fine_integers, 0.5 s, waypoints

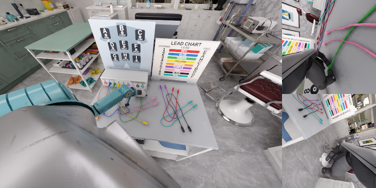R 429 -339 178, 24 -34 -91, 82 57 0, 24, tips 15 27 124, 21 66 125, 4 66 125. L 465 392 1, 35 42 -84, -78 63 -1, 2, tips 18 -34 105, 20 -59 107, 7 -44 72. Base. Head 43 50. Camera 110 53 601, 47 44 -76, 68 -73 0
42926,-33880,17840,12709,24305,-2779,2402,1521,2721,12397,2104,6618,12518,417,6629,12496,46516,39182,54,-11201,23507,3200,187,1834,-3431,10537,2037,-5854,10701,662,-4380,7201,0,0,0,7524,8709

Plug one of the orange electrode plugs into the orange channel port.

42952,-33880,17865,12709,24304,-2781,2402,1522,2682,12414,2103,6648,12524,419,6691,12513,46365,39178,-207,-11202,23562,3246,0,2028,-5239,9536,2249,-4049,9600,667,-4385,6635,1,3,-1,7524,8709
